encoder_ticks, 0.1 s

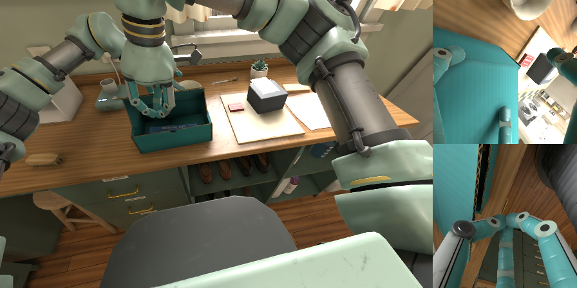R joints 107 9 -74 97 -115 119 64, 423 59 208, 7 17 -98, -98 21 -4, 0, tips 0 -6 146, 7 5 147, -6 5 147. L joints 92 22 -78 63 -94 85 -11, 642 21 130, 10 -63 -77, 88 -31 36, 109, tips 0 63 147, 55 -29 147, -54 -31 147. Torso joints 275. Base. Camera 101 -15 446, 63 -13 -77, -20 -98 0
3267,2153,1210,3151,735,3403,2772,0,0,-6,146,7,5,147,-6,5,147,3092,2296,1166,2768,981,3019,1921,109,0,63,147,55,-29,147,-54,-31,147,275,0,0,2048

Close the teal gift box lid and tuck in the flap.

3242,2160,1196,3242,666,3367,2861,0,0,-3,144,3,2,144,-1,2,144,3091,2297,1164,2775,979,3018,1927,114,0,63,147,55,-41,146,-55,-31,147,275,0,0,2048
